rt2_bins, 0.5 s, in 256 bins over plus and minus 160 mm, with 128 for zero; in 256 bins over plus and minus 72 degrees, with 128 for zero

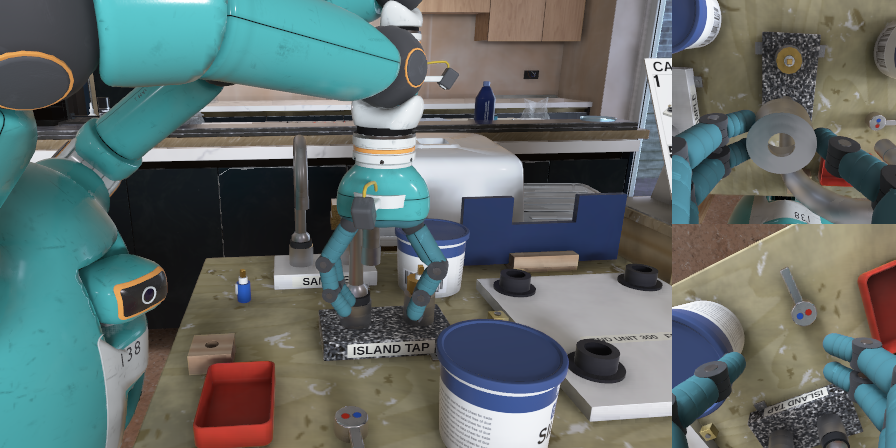R 456 -208 1155, 0 0 -100, -93 37 0, 56, tips 0 -37 145, 12 36 146, -12 37 146. L 520 19 1256, 1 -1 -100, -2 -100 1, 38, tips 0 27 145, 12 -27 146, -12 -28 146. Base. Camera 357 -698 1395, 10 95 -30, 99 -11 0

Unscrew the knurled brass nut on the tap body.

0 195 170 127 128 128 107 142 128 128 128 128 128 128 128 128 128 62 141 153 128 128 128 208 128 128 128 128 128 128 128 128 128 128 128 128
